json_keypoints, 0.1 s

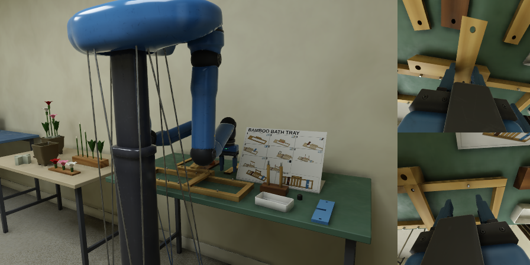R 340 -179 891, 0 0 -100, 13 -99 0, 56. L 429 25 878, 1 0 -100, 2 -100 0, 39. Base. Camera -860 -769 1306, 83 53 -17, 53 -85 -2
{"right": {"points": [340.7, -179.4, 1011.4, 335.2, -141.4, 891.5, 345.5, -216.9, 891.3]}, "left": {"points": [428.3, 24.5, 997.6, 429.5, -5.0, 877.6, 428.6, 54.1, 877.6]}, "base": [0.0, 0.0, 0.000]}

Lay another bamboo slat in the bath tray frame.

{"left": {"points": [379.5, 38.6, 995.5, 379.8, 14.0, 875.4, 379.1, 63.6, 875.6]}, "base": [0.0, -0.1, 0.000]}
